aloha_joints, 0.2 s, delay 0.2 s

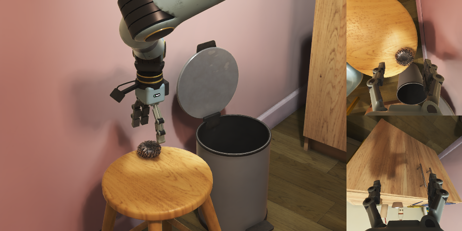R joints 28 -4 120 -4 -108 -2, 548 -226 747, 50 0 -87, 0 100 0, 104. L joints -20 64 81 65 -58 -54, 251 633 487, -5 5 -100, 72 69 0, 87. Torso joints 249. Camera -890 306 1234, 84 19 -51, 20 -98 -4
[-0.357, 1.112, 1.408, 1.142, -1.018, -0.948, 0.84, 0.481, -0.071, 2.088, -0.074, -1.878, -0.036, 1.00, 0.249]

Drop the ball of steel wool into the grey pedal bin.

[-0.193, 0.934, 1.214, 1.017, -1.047, -1.100, 0.79, 0.481, -0.071, 2.088, -0.073, -1.878, -0.035, 1.00, 0.249]
